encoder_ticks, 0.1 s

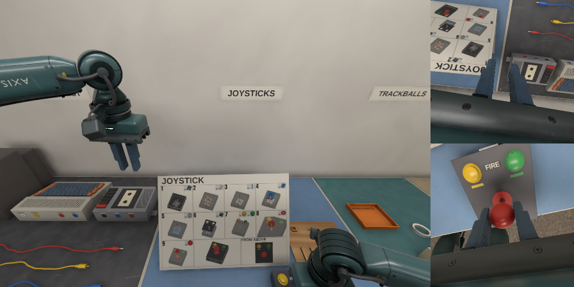R joints 38 63 -69 132 -123 85 69, 285 -226 91, -1 1 -100, -3 -100 -1, 33. L joints 120 45 -105 102 -68 93 -130, 442 203 379, 0 1 -100, 9 100 1, 21. Torso joints 500. Base. Camera 119 0 629, 86 0 -51, 0 -100 0
2482,2760,1262,3555,645,3020,2828,33,3414,2561,857,3208,1270,3108,565,21,500,0,0,2048

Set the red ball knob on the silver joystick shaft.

2436,2749,1310,3548,633,3038,3150,31,3414,2559,857,3206,1271,3108,564,21,500,0,0,2048
